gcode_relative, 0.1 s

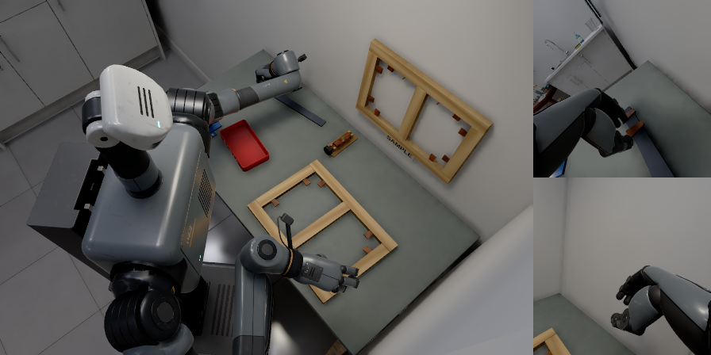R 445 -38 293, 52 25 -82, 80 -47 37, 25, tips 17 26 123, 25 67 124, 6 68 124, -13 40 67. L 187 746 53, 0 -2 -100, 78 -63 1, 25, tips 17 -26 124, 25 -67 125, 6 -67 124, -13 -40 67. Base. Camera 333 -320 1226, -9 48 -87, 99 10 -5

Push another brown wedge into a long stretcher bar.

T2 G91 G1 X-1.3 Y2.9 Z-5.3 A0.0 B0.0 C0.6 S24.5
